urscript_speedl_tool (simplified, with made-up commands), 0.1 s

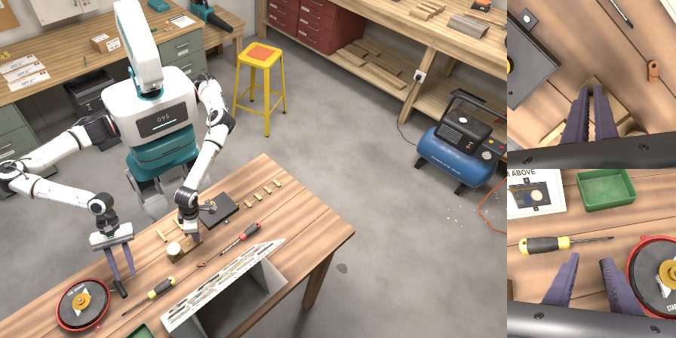R -431 1119 479, 19 82 -54, -94 -1 -35, 39. L -219 1185 655, 1 100 -1, 10 -1 -99, 8. Base. Camera 2103, 0 77 64, 100 0 0

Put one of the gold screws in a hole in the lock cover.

right: speedl(in_tool([0.000, 0.000, 0.000, 0.00, 0.00, 0.00]), a=5)
right: rq_move(178)
left: speedl(in_tool([0.024, -0.020, -0.149, 0.01, 0.00, -0.09]), a=5)
left: rq_move(255)
set_base([0.000, 0.000, 0.00])
